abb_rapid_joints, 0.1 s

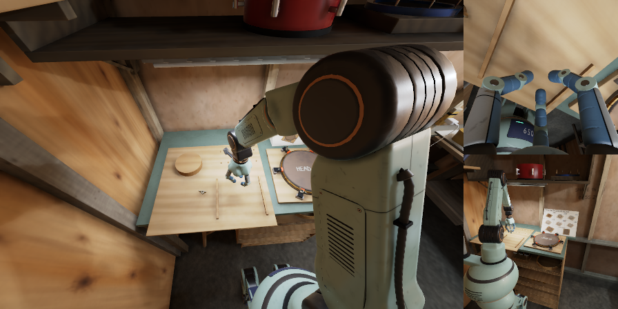R joints -19 22 115 -4 37 107, 402 138 109, -1 -1 -100, 8 -100 1, 27, tips 0 -21 147, 18 11 147, -19 11 146. Torso joints 281. Base. Head -5 50. Camera 49 203 708, 64 -6 -77, -9 -100 0
MoveAbsJ [-18.6,21.9,114.7,-4.5,36.8,107.4], vmax, fine, tool0;
g_MoveTo 27.0;
Set_thumb [0.0,-21.2,146.5];
Set_index [18.5,10.9,146.7];
Set_middle [-18.9,10.8,146.3];
Set_torso [281.2];
Set_base [0.0,0.0,0.0];
Set_head [-5.0,49.9];

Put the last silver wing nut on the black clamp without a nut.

MoveAbsJ [-24.5,27.5,109.0,-4.8,36.9,116.6], vmax, fine, tool0;
g_MoveTo 26.9;
Set_thumb [0.0,-20.7,146.9];
Set_index [18.5,11.1,146.6];
Set_middle [-19.0,11.0,146.2];
Set_head [-4.9,50.0];
